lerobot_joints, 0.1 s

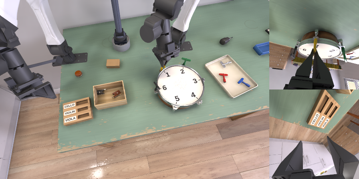R joints -9 -20 125 47 84 34, 329 -302 119, 48 2 -87, 57 75 34, 75. L joints 46 -24 129 59 119 60, 239 183 100, 51 17 -84, -30 95 0, 6. Camera 596 39 612, -44 1 -90, 11 99 -4
{"right_j1.pos": -9.3, "right_j2.pos": -19.6, "right_j3.pos": 124.6, "right_j4.pos": 46.6, "right_j5.pos": 84.2, "right_j6.pos": 33.6, "right_grip.pos": 100, "left_j1.pos": 46.3, "left_j2.pos": -23.8, "left_j3.pos": 129.2, "left_j4.pos": 59.3, "left_j5.pos": 118.9, "left_j6.pos": 60.0, "left_grip.pos": 8}

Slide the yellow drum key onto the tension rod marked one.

{"right_j1.pos": -9.3, "right_j2.pos": -19.6, "right_j3.pos": 124.6, "right_j4.pos": 46.6, "right_j5.pos": 84.2, "right_j6.pos": 33.6, "right_grip.pos": 100, "left_j1.pos": 46.3, "left_j2.pos": -23.8, "left_j3.pos": 129.2, "left_j4.pos": 59.2, "left_j5.pos": 118.7, "left_j6.pos": 60.0, "left_grip.pos": 34}
